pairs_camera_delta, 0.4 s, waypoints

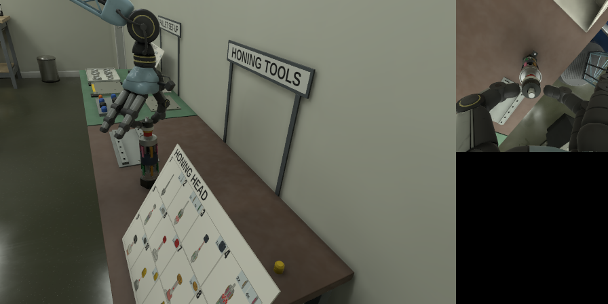R -250 -85 852, -10 89 44, -53 33 -78, 42, tips 0 -34 158, 30 125 157, 0 31 161, -30 125 157. Camera 580, 9 -87 -48

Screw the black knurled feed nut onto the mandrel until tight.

position x=+0 y=-1 z=+0 rotation rx=+3.9 ry=-39.9 rz=-21.9 grip=+1 thumb thumb_x=+0 thumb_y=-1 thumb_z=+0 index index_x=+0 index_y=-1 index_z=+0 middle middle_x=+0 middle_y=+1 middle_z=+0 ring ring_x=+0 ring_y=+0 ring_z=+0
